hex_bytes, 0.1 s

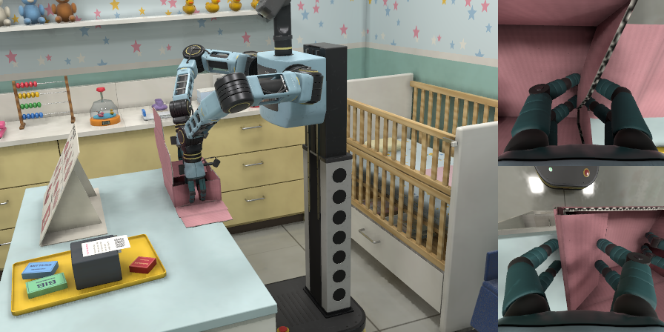R -255 600 1777, 9 96 -27, 30 -29 -91, 51, tips 19 -38 131, 19 30 131, -19 30 131, -19 -38 131. L -213 643 1579, 0 100 0, 31 0 -95, 0, tips 21 8 129, 19 -7 129, -19 -6 129, -19 8 130. Base. Camera 1481, -2 32 95, 100 5 0

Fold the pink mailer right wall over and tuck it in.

7FB7EA81F8878007FE94A8008008008007F48008007EE800800800800800800800800800800FFF800800800800800800800800800800800800800800800
